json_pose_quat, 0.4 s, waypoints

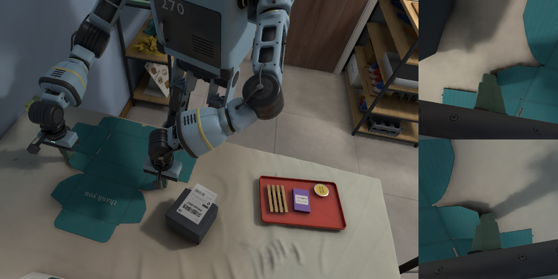R 573 -176 20, 1 -1 -100, 27 -96 1, 0. L 484 172 20, 0 -1 -100, 24 -97 1, 0. Base. Camera 866 504 863, -58 -28 -77, -50 86 7
{"right": {"position": [0.573, -0.176, 0.020], "rotation": [0.004, 0.991, 0.135, 0.003], "gripper": 0.000}, "left": {"position": [0.484, 0.172, 0.020], "rotation": [0.005, 0.993, 0.120, 0.001], "gripper": 0.000}, "base": [0.000, 0.000, 0.000]}

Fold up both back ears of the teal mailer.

{"right": {"position": [0.564, -0.144, 0.042], "rotation": [-0.111, 0.985, 0.131, -0.014]}, "left": {"position": [0.491, 0.140, 0.043], "rotation": [0.119, 0.985, 0.121, 0.014]}}
